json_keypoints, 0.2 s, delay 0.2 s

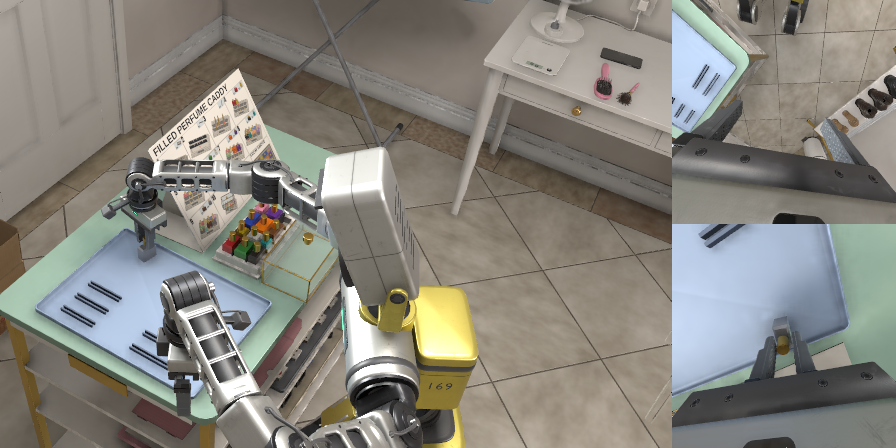R 538 -456 822, 0 0 -100, 73 -69 0, 23. L 380 136 1107, 0 0 -100, 0 100 0, 110. Base. Camera 297 901 2207, -11 -72 -69, -99 4 12
{"right": {"points": [538.1, -455.5, 942.0, 522.5, -440.9, 822.0, 553.6, -470.3, 822.0]}, "left": {"points": [380.2, 135.8, 1227.3, 380.2, 200.7, 1107.3, 380.3, 70.7, 1107.3]}, "base": [0.0, 0.0, 0.000]}

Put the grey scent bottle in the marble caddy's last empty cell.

{"right": {"points": [538.0, -455.5, 942.9, 530.8, -448.7, 822.8, 545.3, -462.4, 822.9]}, "left": {"points": [380.2, 135.8, 1227.3, 380.1, 200.8, 1107.3, 380.3, 70.8, 1107.3]}}
